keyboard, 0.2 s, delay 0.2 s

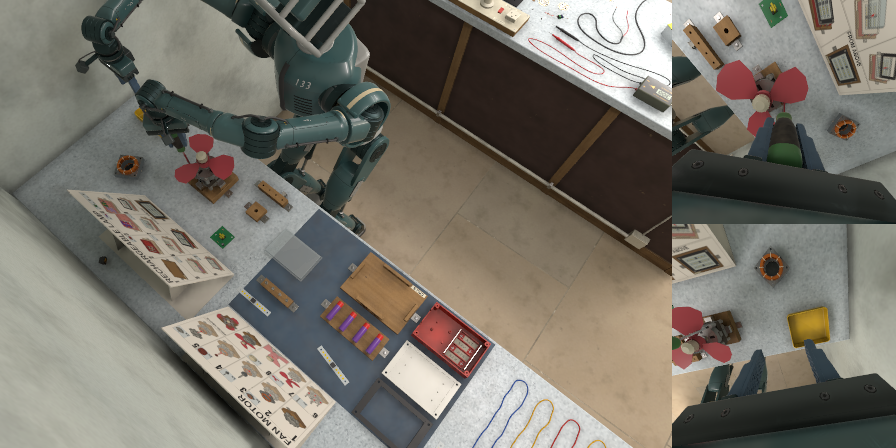R -604 1126 931, 0 100 -1, -76 0 65, 56. L -458 1172 765, 0 100 0, -100 0 -9, 29. Base. Camera 1422, 0 92 40, 100 0 0

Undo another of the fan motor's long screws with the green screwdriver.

L> r8 e5 x28
